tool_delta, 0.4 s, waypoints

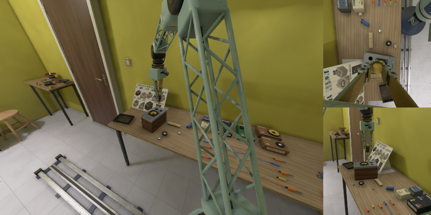R -26 412 816, 0 100 0, -57 0 -82, 30. Base. Head -24 32. Camera 722, 0 54 84, 100 0 0

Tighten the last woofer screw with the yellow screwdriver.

R499502503500500547492 B500500500
